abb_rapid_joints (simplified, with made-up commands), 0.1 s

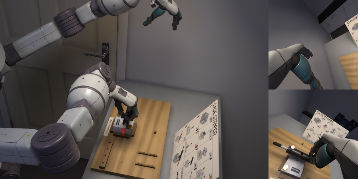R joints 152 34 -105 112 72 -89 103, 751 -67 164, 4 1 -100, 90 -43 3, 4, tips 21 45 153, 34 69 155, 9 71 154. L joints 149 12 -66 37 52 -105 9, 939 195 477, -16 34 -93, -99 -4 16, 119, tips 21 14 152, 30 -130 154, 6 -130 154. Torso joints 294. Base. Camera 548 -1090 1157, 17 76 -63, 98 -17 6
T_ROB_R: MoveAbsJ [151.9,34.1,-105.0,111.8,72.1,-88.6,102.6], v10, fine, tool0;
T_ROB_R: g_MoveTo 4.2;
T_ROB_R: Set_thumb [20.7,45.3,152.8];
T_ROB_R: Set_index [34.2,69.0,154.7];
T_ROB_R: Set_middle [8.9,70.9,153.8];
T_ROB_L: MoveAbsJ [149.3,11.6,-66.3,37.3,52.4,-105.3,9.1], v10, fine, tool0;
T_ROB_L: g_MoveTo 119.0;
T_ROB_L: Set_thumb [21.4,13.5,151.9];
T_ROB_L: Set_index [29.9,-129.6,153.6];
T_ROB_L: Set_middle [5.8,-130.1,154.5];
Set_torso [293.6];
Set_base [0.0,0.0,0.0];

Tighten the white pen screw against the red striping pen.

T_ROB_R: MoveAbsJ [152.6,26.2,-107.4,104.1,81.1,-102.2,124.1], v400, fine, tool0;
T_ROB_R: g_MoveTo 0.0;
T_ROB_R: Set_thumb [22.7,54.3,150.1];
T_ROB_R: Set_index [32.8,63.8,153.0];
T_ROB_R: Set_middle [8.8,67.5,152.3];
T_ROB_L: MoveAbsJ [149.1,11.5,-66.3,37.3,52.3,-105.2,9.1], v20, fine, tool0;
Set_torso [295.0];
